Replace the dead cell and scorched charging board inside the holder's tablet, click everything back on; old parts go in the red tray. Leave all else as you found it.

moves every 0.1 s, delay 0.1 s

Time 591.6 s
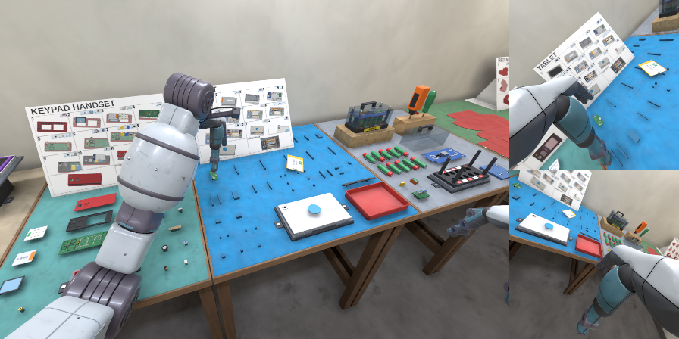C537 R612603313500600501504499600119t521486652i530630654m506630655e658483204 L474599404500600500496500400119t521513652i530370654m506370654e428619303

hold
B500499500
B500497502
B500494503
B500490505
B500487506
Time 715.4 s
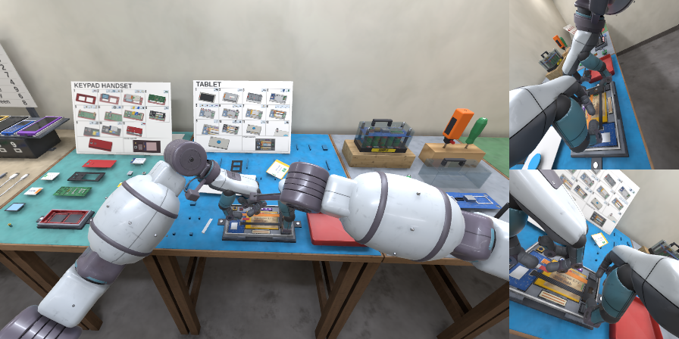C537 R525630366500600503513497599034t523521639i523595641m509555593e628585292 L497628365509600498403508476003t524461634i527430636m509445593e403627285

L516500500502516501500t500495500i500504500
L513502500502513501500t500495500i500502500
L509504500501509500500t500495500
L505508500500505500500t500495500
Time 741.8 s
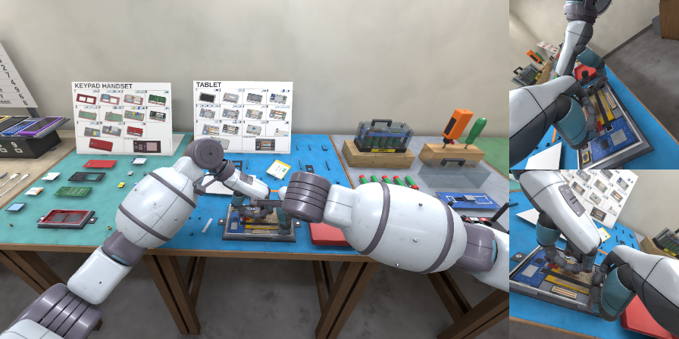C537 R522634362491600501518500598002t524542633i527574636m509554592e629590289 L502635370507600500400507504000t524451631i528436633m509444579e410623293

R499505501
R498503501
Rt500500501
R499502502
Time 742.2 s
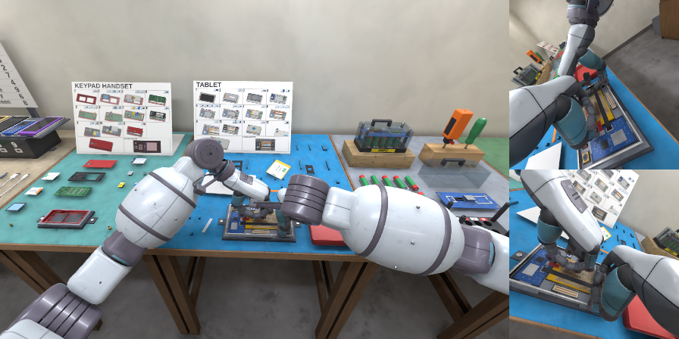C537 R522635362491600501518500598002t524542633i527574636m509554592e628590289 L502635370507600500400507504000t524451631i528436633m509444579e410623293

Rt500501501i500498500
Rt500504501i501494500
Rt500504500
Rt500504500i501494499
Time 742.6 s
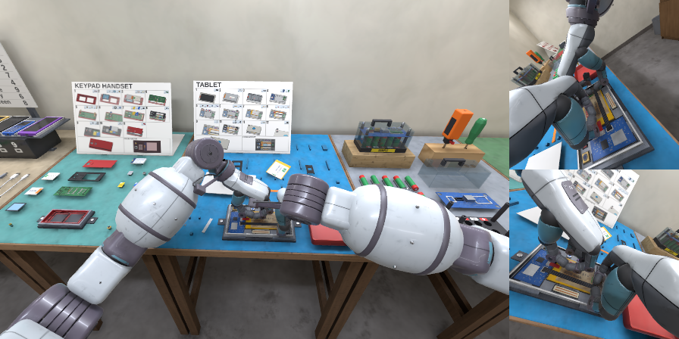C537 R522635362491600501518500598000t524545633i527571636m509554592e628590290 L502635370507600500400507504000t524451631i528436633m509444579e410623293

Rt500500499i500498499
Rt500502498i500496497m500500499
Rt501506496i502493495m500500496
R500501502t501511495i502489494
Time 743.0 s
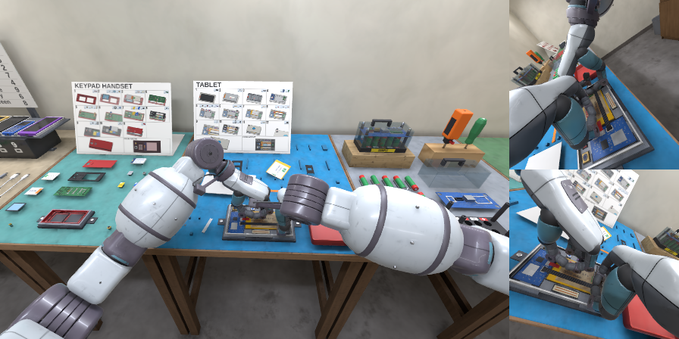C537 R522635362491600501518500598000t524545633i527569636m509554592e628590290 L502635370507600500400507504000t524451631i528436633m509444579e410623293

R499499502t501511495i502489494m500500496
R499498502m500500496
R499498502t501512494i502489494m500500496
R499497502m500500496
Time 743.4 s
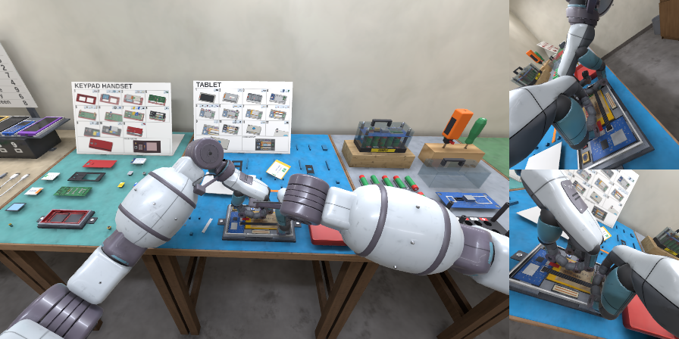C537 R522635362491600501518501598000t525546633i527568635m509555586e628590289 L502635370507600500400507504000t524451631i528436633m509444579e410623293

R499495502t501512494m500500496
R500495502
R501499502t501508496i501492496m500500496
Rt501505497i501495497
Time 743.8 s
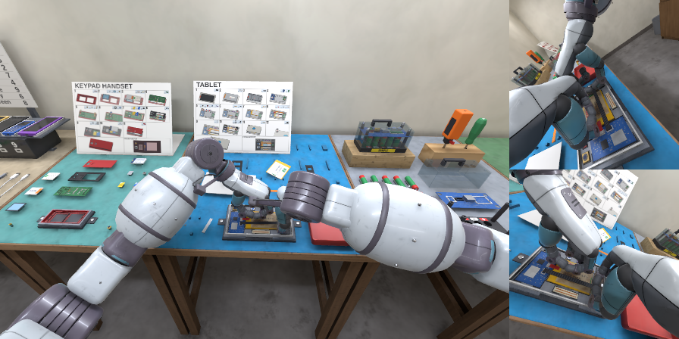C537 R522633362491600501518500598000t524546633i527567635m509555581e628590290 L502635370507600500400507504000t524451631i528436633m509444579e410623293

R500501502m500501497
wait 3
R500501502t501505498i501495498
Rt501504498i501496498
Rt501504499m500500501
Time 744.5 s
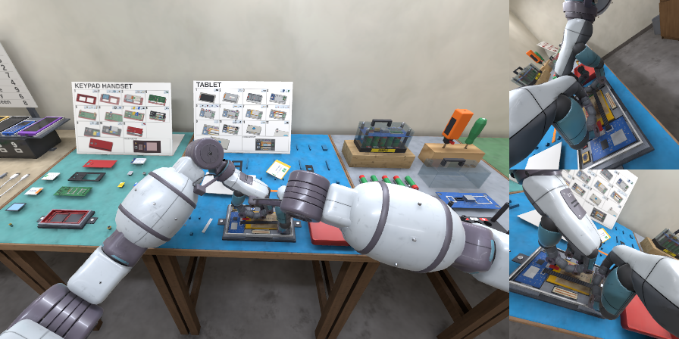C537 R522633362491600501518500598000t524546633i527567635m509556579e628590290 L502635370507600500400507504000t524451631i528436633m509444579e410623293

Rt501503499i501497499m500500502
Ri500498499m500499503
Rm500499504
hold
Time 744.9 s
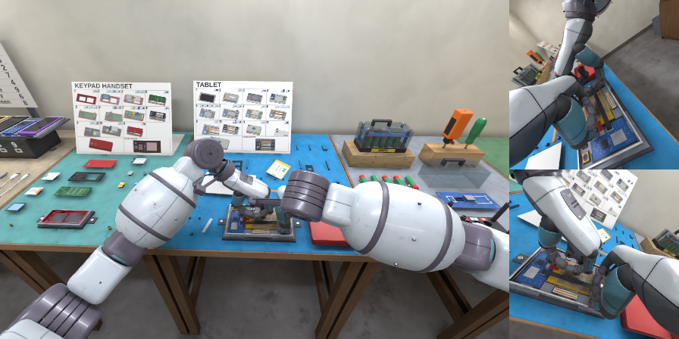C537 R522633362491600501518500598000t524546633i528567636m509555580e628590290 L502635370507600500400507504000t524451631i528436633m509444579e410623293

Rm500500503
Rt501502499
hold
R500499502
R501497502
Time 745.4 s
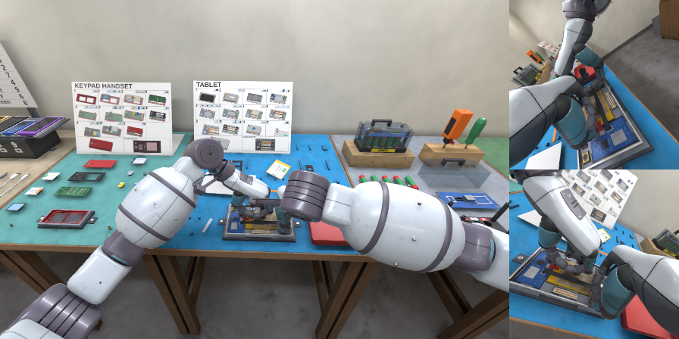C537 R522633362491600501518500598000t524546633i527567636m509555584e628590290 L502635370507600500400507504000t524451631i528436633m509444579e410623293

R500495502
R500495502
R500497502
hold
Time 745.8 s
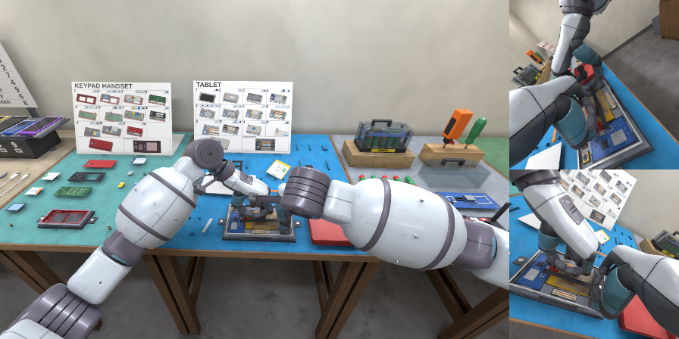C537 R522630363491600501518500598000t524546633i527567636m509555584e628589291 L502635370507600500400507504000t524451631i528436633m509444579e410623293

R500501501
Re501496501
hold
hold
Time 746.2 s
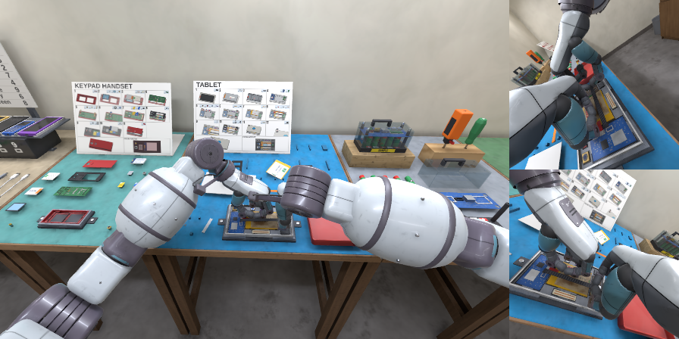C537 R522630362491600501518500598000t524546633i527567636m509555584e628588291 L502636370507600500400507504000t524451631i528436633m509444579e410623293

R500502502500500500500
hold
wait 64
R512498501
R524495501
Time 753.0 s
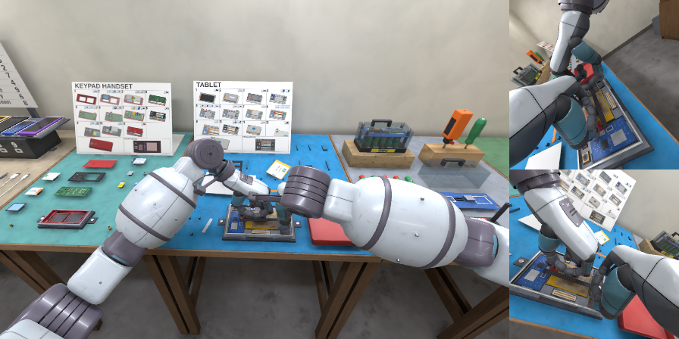C537 R522630363491600502518500598000t524546633i527567636m509555584e628588291 L502636370507600500400507504000t524451631i528436633m509444579e410623293

R539496500
R547500500e534486471
R550502504e534483470
R546501510e528485473
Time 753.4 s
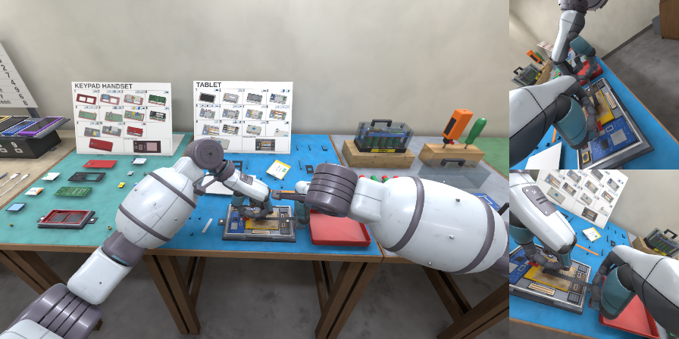C537 R539628362491600502518500598000t524546633i527567636m509555584e643582279 L502635370507600500400507504000t524451631i528436633m509444579e410624293

R538501522e518489483
R530502534500500501500e508492494
R523502544501500502500e499496503
R519502550501500502500e494498509
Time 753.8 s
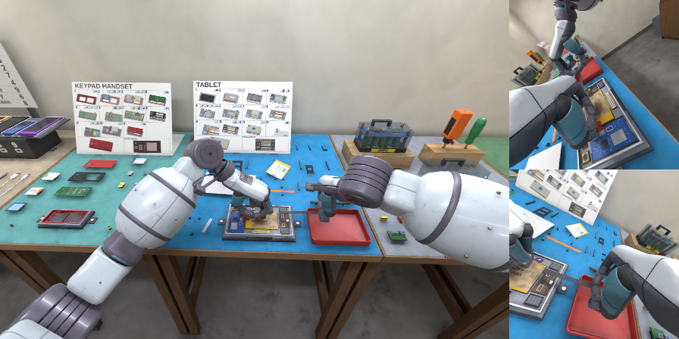C537 R553628370491600502518500598000t524546633i527567636m509555584e647579275 L502635370507600500400507504000t524451631i528436633m509444579e410623293

R517502551501500502500e490499514
R517502552t501503498i501497498e489500515
R517501552502500501500t501504498m500500499e487500516
R517502552502500502500i501496498m500500498e486500517
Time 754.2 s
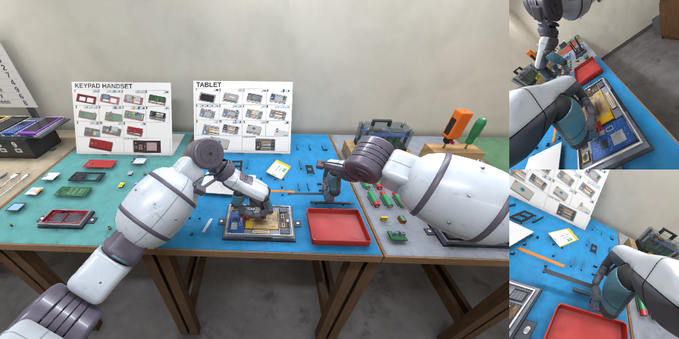C537 R561628390488599502518500598000t524546633i528567636m509555584e644578280 L502635370507600500400507504000t524451631i528436633m509444579e410623293

R516503549m500500497e485500517
R514504544501500501500e485501516
R509509532501500501500e488502512
R505516519
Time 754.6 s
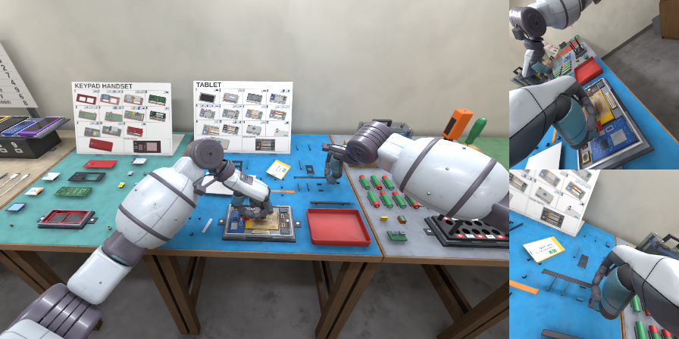C537 R568628410486599503517499598000t524546633i528567636m509555582e637578287 L502635370507600500400507504000t524451631i528436633m509444579e410623293

R502521510
R500523504i500497498
R499520501t500503499i500498499m500500501
R500514501m500500502
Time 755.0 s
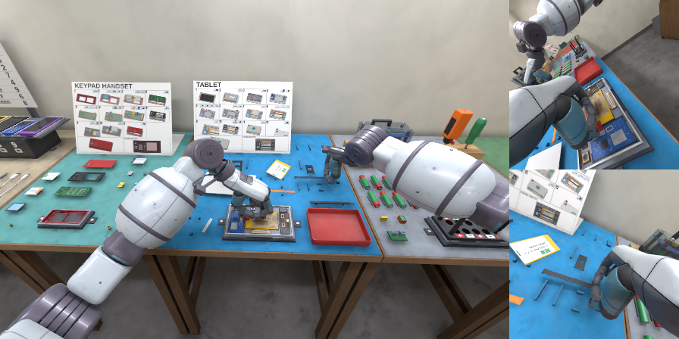C537 R569636415486599504517499598000t524546633i528567636m509555581e634581289 L502635370507600500400507504000t524451631i528436633m509444579e410623293

R500507502t501500499i500501499m500500504
Rt500496500i499506500m500500507
Rt501492501i499510500m500500509
Rt500493500i499510500
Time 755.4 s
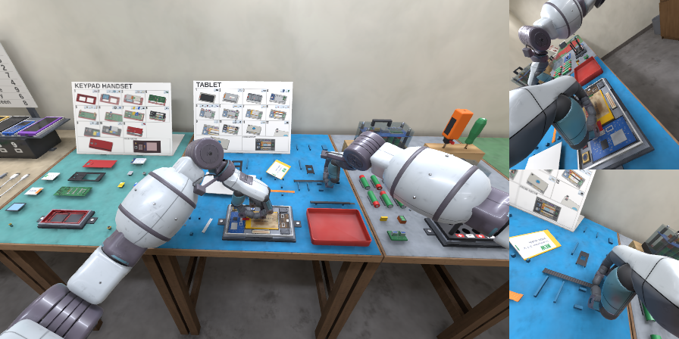C537 R569638415486599504517498598000t524545633i527570635m509554587e634582288 L502635370507600500400507504000t524451631i528436633m509444579e410623293

Ri499508500
Ri499505500
hold
hold
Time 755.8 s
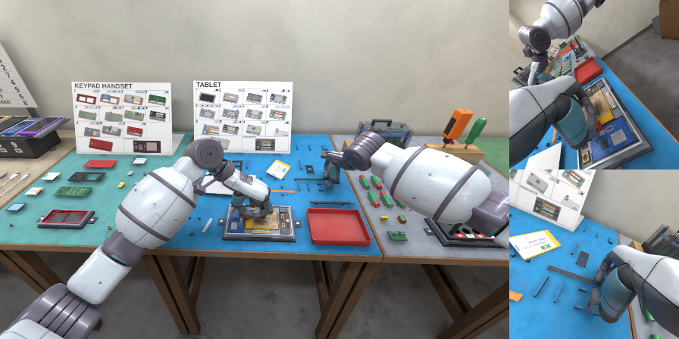C537 R569638415486599504518498598008t524539633i526580635m509555592e634582288 L502635370507600500400507504000t524451631i528436633m509444579e410623293

hold
Ri500499500
hold
Ri500498500
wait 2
